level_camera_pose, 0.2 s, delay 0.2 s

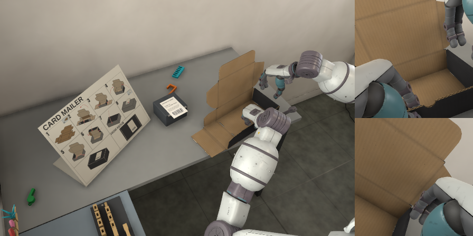R 421 962 1021, 0 100 2, -56 -2 83, 54, tips 21 21 153, 30 95 155, 6 95 154. L 336 1020 870, 21 95 24, 61 7 -79, 0, tips 21 -48 153, 31 -64 155, 5 -65 154. Base. Camera 1081, 0 75 66, 100 0 0
R605740505500600502444498583054t500500500i500500500m500500500 L584755468521595524561507421000t500500500i500500500m500500500 B500500500

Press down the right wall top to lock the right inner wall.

R605743505499600502447497585053m500499500 Lt504469487i498521490m502509495
